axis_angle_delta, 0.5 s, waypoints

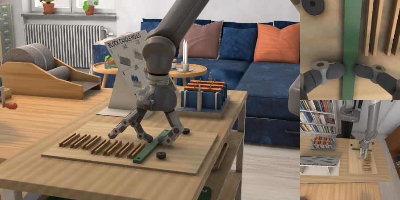R 512 260 797, 5 0 -100, 99 9 5, 15, tips 0 -21 158, 30 124 158, 0 17 160, -30 123 158. Camera -26 1428 1264, 41 -87 -26, -90 -43 -1

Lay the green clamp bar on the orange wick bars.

position: 0.0 0.0 0.5; gripper: 0.0; thumb: 0.0 0.3 -0.2; index: 0.0 -1.0 0.8; middle: 0.0 -0.6 -0.3; ring: 0.0 -0.9 0.7
